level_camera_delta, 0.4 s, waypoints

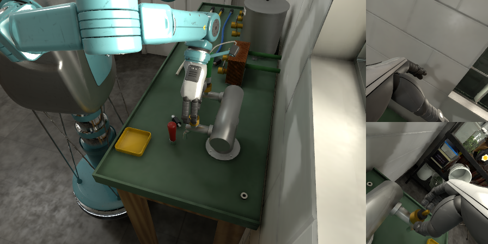R 22 489 482, 0 100 0, -34 0 -94, 37, tips 15 21 124, 24 73 125, 7 73 125. L 61 153 740, 33 35 -88, -94 1 -35, 96, tips 15 12 123, 21 -106 124, 4 -106 125. Base. Camera 704, -1 74 68, 100 2 0

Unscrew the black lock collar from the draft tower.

R500500500500499500475t500513500i500486500m500486500 L500500500
